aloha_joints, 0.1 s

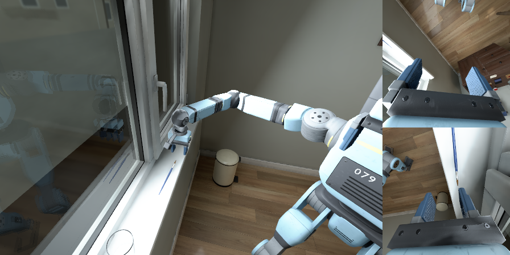R joints 61 80 -58 96 86 -94 152, 524 -616 137, 0 0 -100, 67 -74 0, 50. L joints 133 9 -91 88 -47 97 -99, 428 -56 493, 0 0 -100, 0 100 0, 94. Torso joints 381. Camera 855 -43 702, -47 -69 -55, -84 54 5
[2.330, 0.160, -1.589, 1.535, -0.822, 1.691, -1.725, 1.00, 1.071, 1.397, -1.015, 1.674, 1.495, -1.642, 2.658, 0.54, 0.381]

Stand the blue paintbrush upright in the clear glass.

[2.329, 0.160, -1.589, 1.534, -0.822, 1.691, -1.725, 1.00, 1.076, 1.310, -1.018, 1.606, 1.450, -1.648, 2.671, 0.38, 0.381]
